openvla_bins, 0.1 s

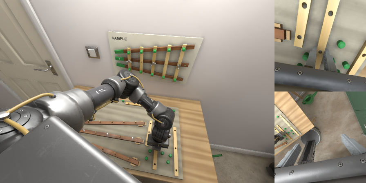R 519 119 221, 0 69 73, 84 39 -37, 110. L 111 331 726, 0 69 73, 99 12 -12, 19. Base. Head 33 47. Camera 782, 0 -69 -73

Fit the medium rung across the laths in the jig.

128 128 128 128 128 128 255 128 126 126 128 128 128 1 128 128 128 128 128
